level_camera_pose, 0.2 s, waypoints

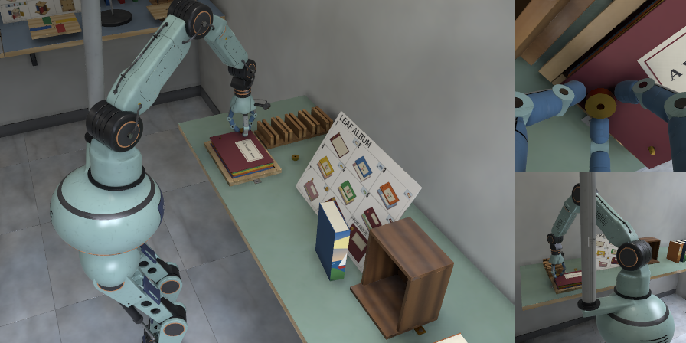R -54 1139 1743, 0 100 0, -73 0 -68, 29, tips 0 -23 146, 20 12 146, -20 11 147. Base. Camera 1198, 0 61 79, 100 0 0
R486785686500600500427500432029t500500500i500500500m500500500 B500500500

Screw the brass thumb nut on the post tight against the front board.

R486785686500600500424500436023t500504500i497498500m504498500
